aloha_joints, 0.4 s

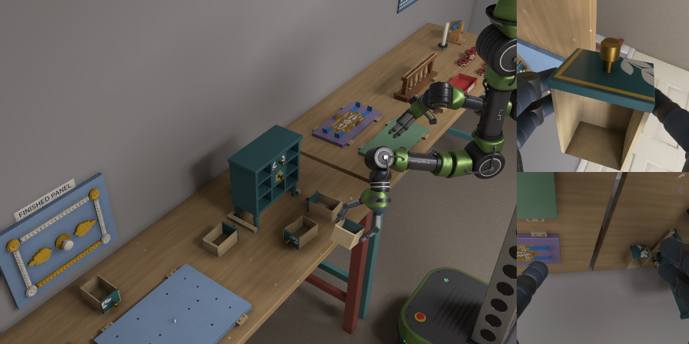R joints -54 -3 115 -49 -105 -54, 426 51 227, 54 25 -81, -29 95 10, 95, tips 0 -57 145, 12 55 147, -12 56 147. L joints 45 -10 112 -40 -95 -30, 295 589 175, 26 65 -71, -94 1 -34, 67, tips 0 43 145, 12 -40 146, -12 -41 146. Torso joints 816. Base. Camera -291 1751 1375, 50 -61 -61, -78 -62 -2
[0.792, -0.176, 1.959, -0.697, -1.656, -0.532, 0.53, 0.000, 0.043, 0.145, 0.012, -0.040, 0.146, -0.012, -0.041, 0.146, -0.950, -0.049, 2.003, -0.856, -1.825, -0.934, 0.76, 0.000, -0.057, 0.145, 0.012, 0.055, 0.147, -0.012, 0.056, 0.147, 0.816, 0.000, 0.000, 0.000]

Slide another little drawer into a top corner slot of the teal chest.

[0.795, -0.174, 1.955, -0.696, -1.654, -0.533, 0.41, 0.000, 0.017, 0.140, 0.012, -0.020, 0.143, -0.012, -0.020, 0.143, -0.953, -0.045, 1.998, -0.858, -1.828, -0.934, 0.76, 0.000, -0.057, 0.145, 0.012, 0.056, 0.147, -0.012, 0.057, 0.147, 0.816, 0.001, -0.033, 0.016]
